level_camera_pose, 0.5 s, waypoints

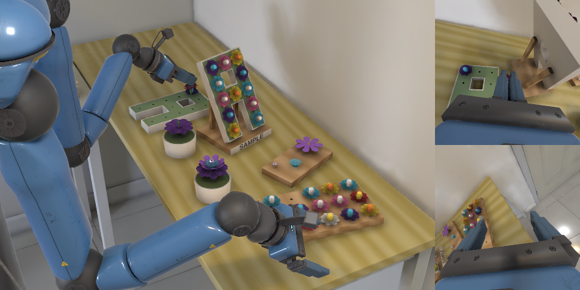R 177 793 825, 69 65 30, 5 38 -92, 94. L -95 771 1504, 73 60 33, 41 0 -91, 8. Base. Camera 922, -1 55 83, 100 2 0
R544698456569565530505538408094 L476693626573560533541500409008 B500500500

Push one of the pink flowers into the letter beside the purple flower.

L480701651565561546558500419008
